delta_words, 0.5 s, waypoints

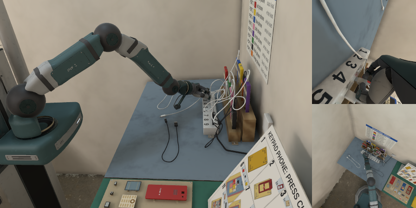R 212 550 1082, 89 42 -15, 15 4 99, 3, tips 17 34 107, 19 59 108, 6 45 63. Base. Camera 606, -5 46 89, 99 11 0

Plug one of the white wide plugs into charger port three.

R down 9 near 2 tipaway 0 close 3t502519489i504482487m500499500 B500500499
